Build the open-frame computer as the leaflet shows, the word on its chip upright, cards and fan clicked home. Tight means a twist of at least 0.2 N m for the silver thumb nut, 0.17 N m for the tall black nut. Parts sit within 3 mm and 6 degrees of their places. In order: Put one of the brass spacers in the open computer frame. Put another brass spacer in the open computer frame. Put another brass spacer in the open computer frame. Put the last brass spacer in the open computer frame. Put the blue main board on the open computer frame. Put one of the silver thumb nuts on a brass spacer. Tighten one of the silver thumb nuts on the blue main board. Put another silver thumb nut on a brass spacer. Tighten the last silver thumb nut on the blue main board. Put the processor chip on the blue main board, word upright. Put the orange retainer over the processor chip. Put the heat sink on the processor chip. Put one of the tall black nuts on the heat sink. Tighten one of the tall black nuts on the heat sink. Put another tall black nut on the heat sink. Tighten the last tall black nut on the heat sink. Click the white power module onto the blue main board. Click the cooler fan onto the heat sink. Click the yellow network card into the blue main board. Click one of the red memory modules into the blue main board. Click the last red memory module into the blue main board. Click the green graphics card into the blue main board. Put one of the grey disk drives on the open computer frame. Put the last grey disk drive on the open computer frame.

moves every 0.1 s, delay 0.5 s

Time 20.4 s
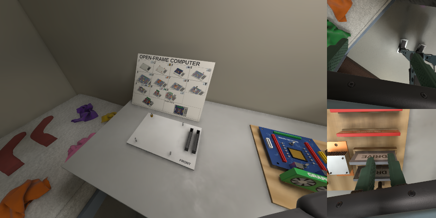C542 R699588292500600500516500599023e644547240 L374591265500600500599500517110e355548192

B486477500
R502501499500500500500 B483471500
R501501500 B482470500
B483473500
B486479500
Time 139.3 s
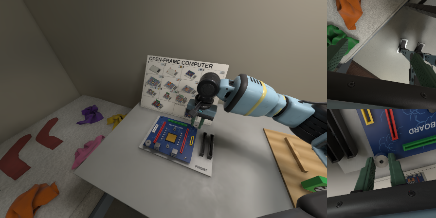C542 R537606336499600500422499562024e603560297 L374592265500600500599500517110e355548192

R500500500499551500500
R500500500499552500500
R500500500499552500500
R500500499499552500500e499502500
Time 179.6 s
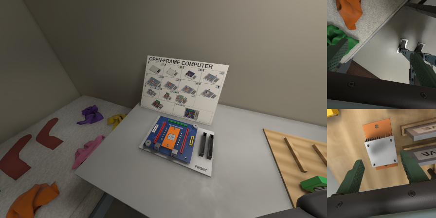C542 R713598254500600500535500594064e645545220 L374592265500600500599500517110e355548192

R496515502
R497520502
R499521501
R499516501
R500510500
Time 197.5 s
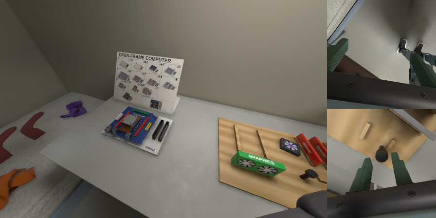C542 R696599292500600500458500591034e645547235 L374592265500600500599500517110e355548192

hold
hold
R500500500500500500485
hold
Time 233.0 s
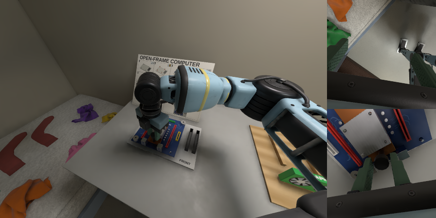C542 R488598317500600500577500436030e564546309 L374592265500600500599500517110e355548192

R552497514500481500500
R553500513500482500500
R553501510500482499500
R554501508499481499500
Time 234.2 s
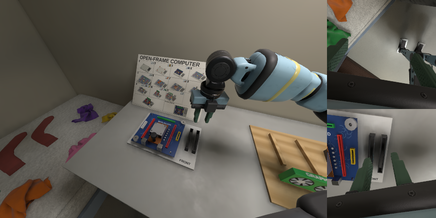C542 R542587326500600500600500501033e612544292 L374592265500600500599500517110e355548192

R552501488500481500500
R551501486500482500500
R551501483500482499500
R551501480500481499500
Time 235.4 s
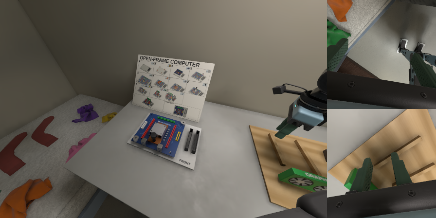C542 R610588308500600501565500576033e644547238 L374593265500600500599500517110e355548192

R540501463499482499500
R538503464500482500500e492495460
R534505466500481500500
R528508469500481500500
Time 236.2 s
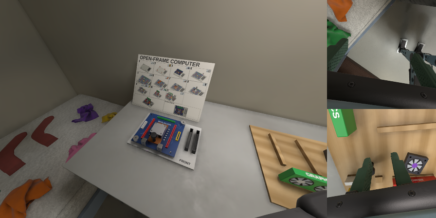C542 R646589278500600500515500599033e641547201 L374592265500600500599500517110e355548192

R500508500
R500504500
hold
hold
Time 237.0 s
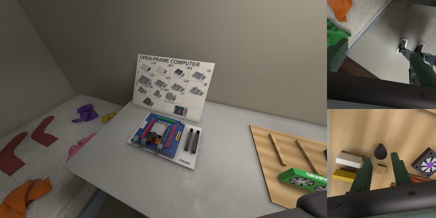C542 R654598269500600500485500599033e639547194 L374592265500600500599500517110e355548192

R499514500500505500500
R500512500
R500509500
hold
hold
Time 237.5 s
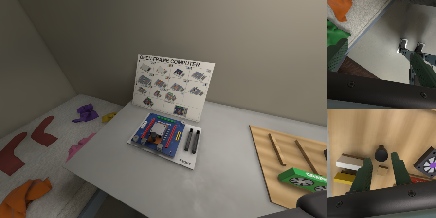C542 R654600268500600500493500600033e639549193 L374592265500600500599500517110e355548192

R500500500500500500486
hold
hold
hold
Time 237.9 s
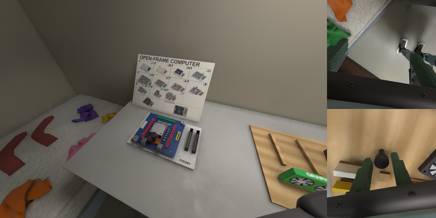C542 R653605268500600500496500600033e639549193 L374592265500600500599500517110e355548192

hold
R500500500500500500495
hold
hold
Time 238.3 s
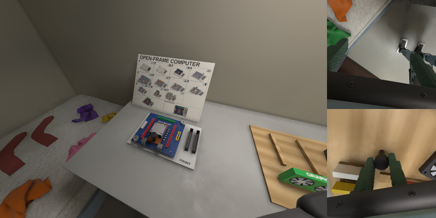C542 R653605268500600500496500600024e639549193 L374592265500600500599500517110e355548192

R500491500
R500482502500499500500
R499475510500493500500e504499510
R497472521500487500500e508498522
R495478537500484500500e512498537
R492486548500482500500e513499548
R488492553500482500500e510497551
R484496553500482500500e507499552
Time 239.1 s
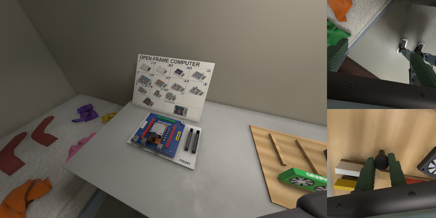C542 R654600269500600500494500600023e639548195 L374592265500600500599500517110e355548192

R479497551500482499500e503502551
R476496551501481499500
R471498547500481500500
R466496545501482500500
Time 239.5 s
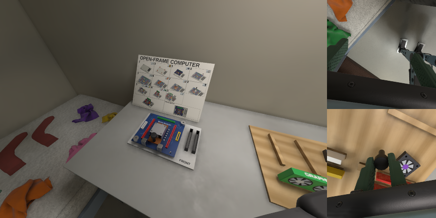C542 R651592286500600500469500595023e644548214 L374593266500600500599500517110e355548192

R462496541501482500500
R459497536500482500500
R456497532500482500500
R453497529500482500500
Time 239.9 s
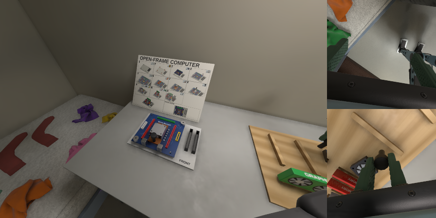C542 R642591309500600500444500583023e644548236 L374593266500600500599500517110e355548192

R451496525500482500500
R449496521501481501500
R447497518501481501500
R446497515500482500500
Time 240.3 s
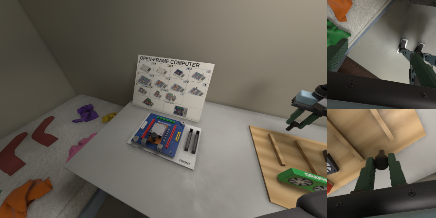C542 R625589326500600500423500564023e640547255 L374593266500600500599500517110e355548192

R446496512500482500500e478497531
R445496509500482500500e477496529
R445496507500482500500e476497527
R445497505500482501500e472498529
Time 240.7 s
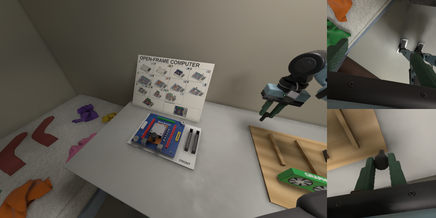C542 R603588337500600500408500540023e632548270 L374593266500600500599500517110e355548192

R445497503500482501500e472499526
R445497501500482500500e469498525
R444495500500481500500e467496524
R444497499500481500500e465497523
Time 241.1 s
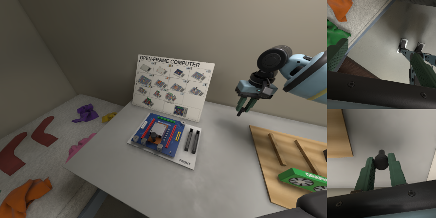C542 R579586342500600500401500513023e622546283 L374592265500600500599500517110e355548192

R445498497500482500500e464498521
R445495497500482501500e462496519
R445497495500482501500e459496518
R445498494500482500500e458496515
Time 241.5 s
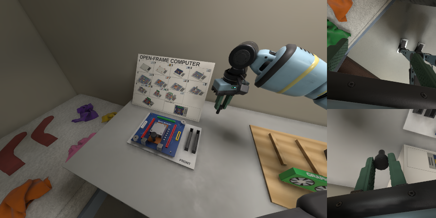C542 R555585344500600500401500485023e608546295 L374593266500600500599500517110e355548192

R445498493501481500500
R446499493501481501500
R452506493500482500500
R460511493500483500500
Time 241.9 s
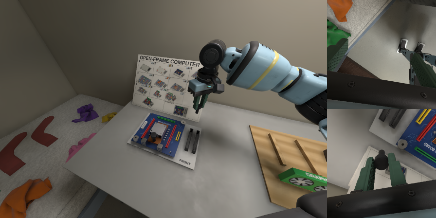C542 R531583342500600500409500458023e591544303 L374592265500600500599500517110e355548192

R475518496500486501500
R489522498500490501500
R498519500
R500513500
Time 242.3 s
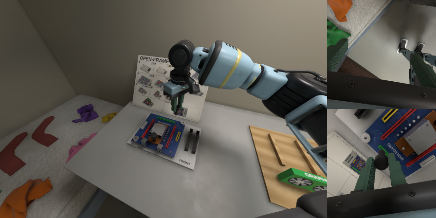C542 R507583340500600500425500434023e572544308 L374593266500600500599500517110e355548192

R500507500500500500500e502500500
hold
R500501500
hold
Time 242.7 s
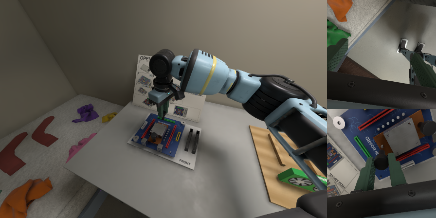C542 R498591338500600500438500421023e567548309 L374593266500600500599500517110e355548192

hold
hold
R500502501
R500503501
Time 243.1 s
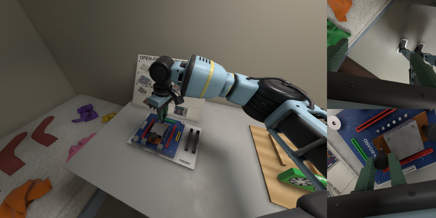C542 R498593338500600500438500421023e568548309 L374592265500600500599500517110e355548192

R500504500
R500504500
R500505500
R500505500
R500505500
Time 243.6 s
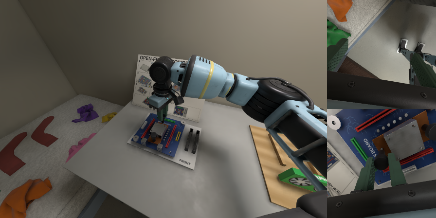C542 R498594338500600500438500421023e567548309 L374592265500600500599500517110e355548192

R500505500
R500504500
R500503500
hold
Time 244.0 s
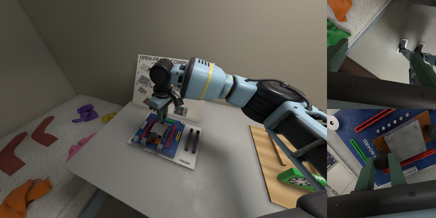C542 R498596338500600500438500421023e567549309 L374592265500600500599500517110e355548192

hold
R500502501500522500500
R500502501500544500500
R501502501500552500500e501500500
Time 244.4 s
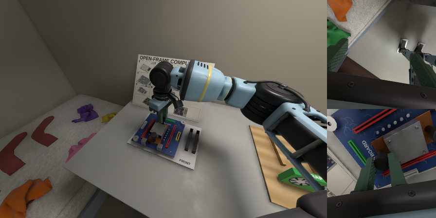C542 R497597338500600500438500421023e567550309 L374592265500600500599500517110e355548192

R501502501500553500500
R501502501500553500500
R501502501500553499500
R501502500500553499500e500500500
R501502500500553500500
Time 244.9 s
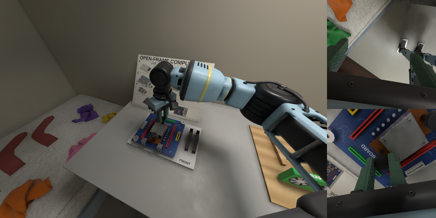C542 R497597339500600500412500453023e567551309 L374592265500600500599500517110e355548192

R501502500500553499500
R501502500500553499500
R501502500500553500500e501500500
R501502500499553500500
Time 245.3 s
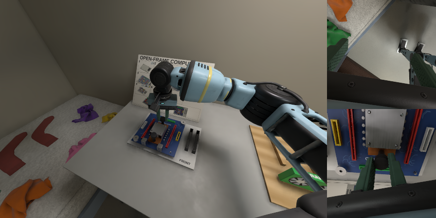C542 R498598338500600500404500529023e568551309 L374592265500600500599500517110e355548192

R501502500499553499500
R501502500499553499500
R501502500499553500500e500501500
R501502500499553500500
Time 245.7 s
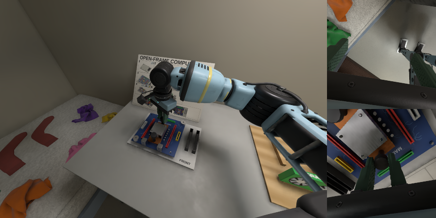C542 R498597338500600501453499588023e568552309 L374592265500600500599500517110e355548192

R500502500499553500500
R500502500499553500500
R500502500499553500500e500501500
R500502500499553500500
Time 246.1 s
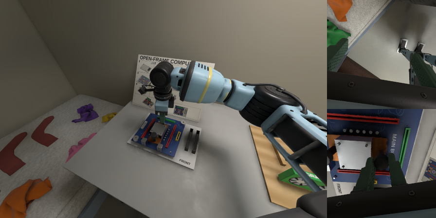C542 R498598338500600500530500596023e568552309 L374592265500600500599500517110e355548192

R500502500499553500500
R500502500500553500500
R500502500500553500500e500502500
R500502500500553500500
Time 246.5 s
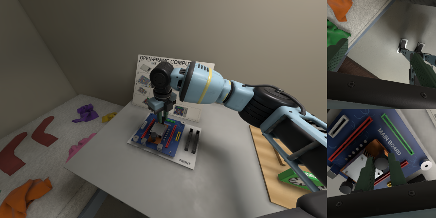C542 R497598338500600500589500546023e567553309 L374592265500600500599500517110e355548192

R500502500500553500500
R500502500499553500500e499503500
R500502500499553500500
R500502500500549499500
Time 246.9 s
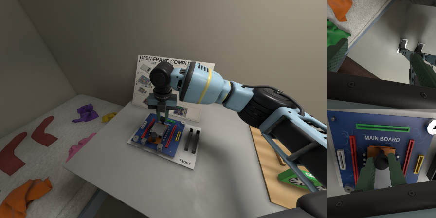C542 R497598338500600500595500470023e567554309 L374592265500600500599500517110e355548192

R500502500500531499500
hold
hold
hold
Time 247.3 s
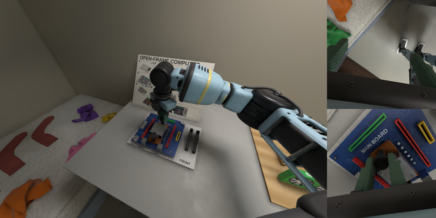C542 R497598338499600500546500411023e567555309 L374592265500600500599500517110e355548192

R500502500499501500510
R500502500499501500507
R500501500500500500500
hold
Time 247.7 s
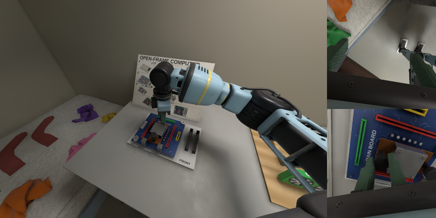C542 R497598338500600501511501401023e567556309 L374592265500600500599500517110e355548192

R500500500500488500500
R500500500500467500500e502495500
R500500500500453500500
R500499500500449500500
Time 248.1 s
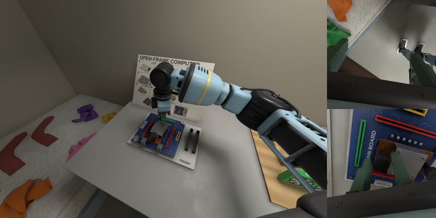C542 R498598338500600500510500400030e567556309 L374592265500600500599500517110e355548192

R500500500500448500500
R500500500500448500500e501496500
R500500500500448501500
R500499500500448501500
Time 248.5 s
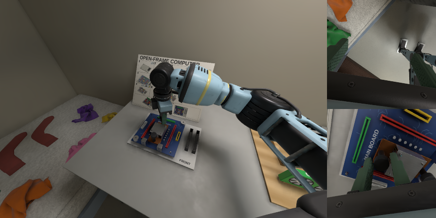C542 R498598338500600500541500409030e567555309 L374592265500600500599500517110e355548192

R500500500500448500500
R500500500500448500500e501496500
R500500500500448500500
R500500500500448500500
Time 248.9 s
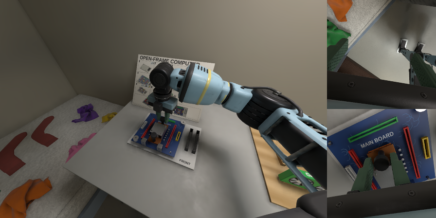C542 R498598338500600500593500464030e567554309 L374592265500600500599500517110e355548192

R500500500500449500500
R500500500500448500500e501496500
R500500500500448500500
R500500501500448500500
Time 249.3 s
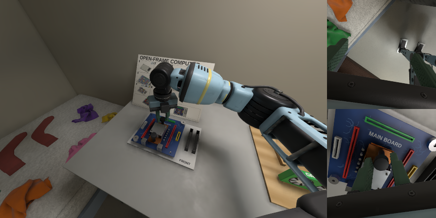C542 R498598338500600500592500540030e567553309 L374592265500600500599500517110e355548192

R500500500500448500500
R500500500500449501500e502496500
R500500500500448501500
R500500500500448500500
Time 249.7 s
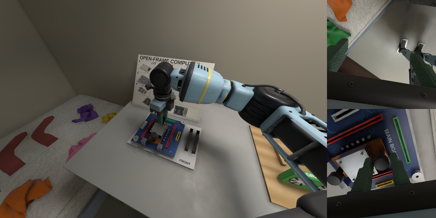C542 R498598338500600500537500593030e567552309 L374592265500600500599500517110e355548192

R500500500500448500500
R500500500500449500500
R501500500500449500500e501497500
R500500500500448500500
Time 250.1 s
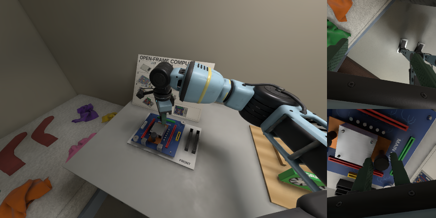C542 R498598338500600500461500592030e568551309 L374592265500600500599500517110e355548192

R500500500500448501500
R500500500500448501500e501498500
R500500500500448500500
R500500500501448500500
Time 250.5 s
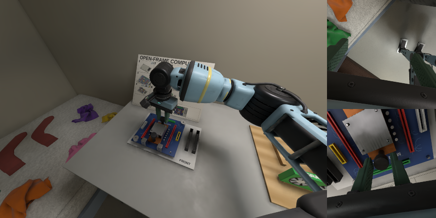C542 R498598338500600500407500538030e567551309 L374592265500600500599500517110e355548192

R500500500500460500500
R500500500500481500500
R500500500
hold
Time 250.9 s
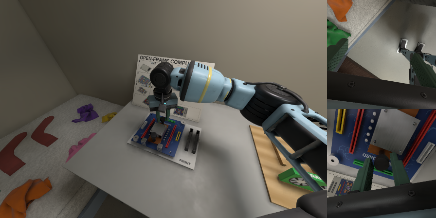C542 R498598338500600500408500461030e567551309 L374592265500600500599500517110e355548192

R500500500500500500489
hold
hold
hold
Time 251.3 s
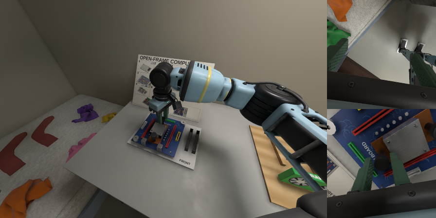C542 R498598338500600500435500424030e567551309 L374592265500600500599500517110e355548192

R500500501500512500500e501496500
R500500501500533500495
R500500501500547500500
R500500501500551500500
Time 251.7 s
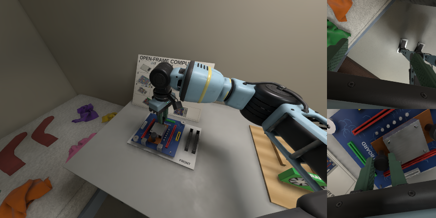C542 R498598338500600500435500424024e567551309 L374592265500600500599500517110e355548192

R500500501500552500500
R500500501500553500500e500499500
R500500501500552500500
R501500501500552500500
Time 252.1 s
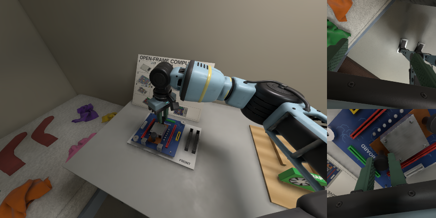C542 R498598338500600500414500448023e568551309 L374592265500600500599500517110e355548192

R501500501500552500500
R501500501500553499500e499499500
R501500501500553499500
R501500500500552499500
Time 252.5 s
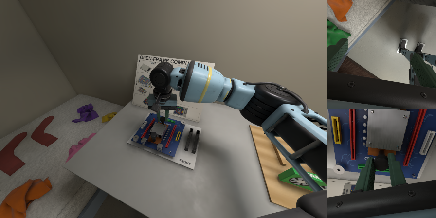C542 R497598338500600500403500523023e568551309 L374592265500600500599500517110e355548192

R501500500500552499500e500501500
R501500500499552500500
R501500500499552500500
R501500500499552499500e498501500
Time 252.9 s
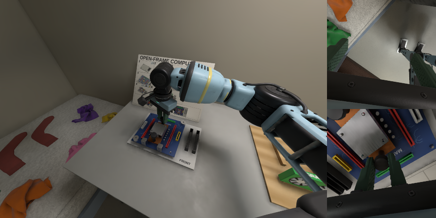C542 R497598338500600500448500585023e568552309 L374592265500600500599500517110e355548192

R501500500499552499500
R501500500500552500500
R501500500500552500500e501500500
R501500500500552500500
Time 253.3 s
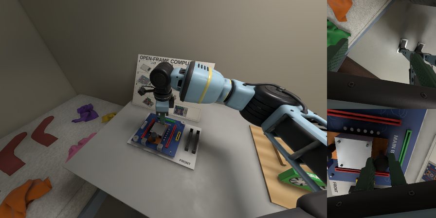C542 R498598338499600500523500597023e568553309 L374592265500600500599500517110e355548192

R501500500499552500500
R501500500499552500500
R500500500500552500500e500500500
R500500500500552499500
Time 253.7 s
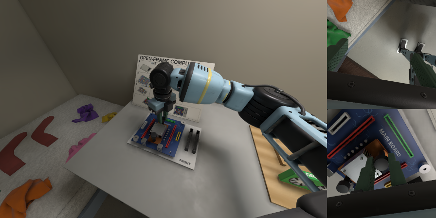C542 R498598338500600500585500553023e567553309 L374592265500600500599500517110e355548192

R500500500500552499500
R500500500500552500500
R500500500500552500500e500501500
R500500500500551499500
